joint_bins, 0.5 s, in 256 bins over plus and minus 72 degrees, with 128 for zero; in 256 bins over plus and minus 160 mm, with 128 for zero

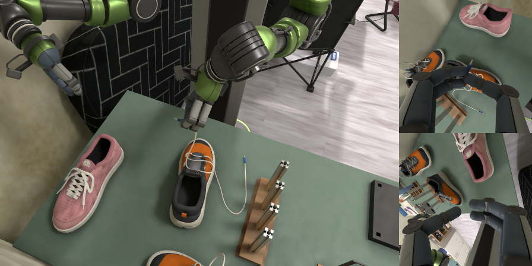R joints 39 -1 113 75 -110 117, 424 -290 272, 11 49 -86, -49 -73 -48, 13, tips 0 -16 129, 12 14 131, -12 14 131. L joints -25 -3 120 32 -111 45, 434 -21 249, 48 -33 -81, -86 -33 -38, 0, tips 0 5 129, 12 -7 132, -12 -5 131. Torso joints 773. Base. Camera 810 71 790, -55 -8 -83, -22 98 4

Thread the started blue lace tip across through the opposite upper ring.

128 128 128 128 128 128 26 128 128 128 128 128 128 128 128 128 152 130 141 152 136 127 0 128 128 128 128 128 128 128 128 128 128 128 128 128
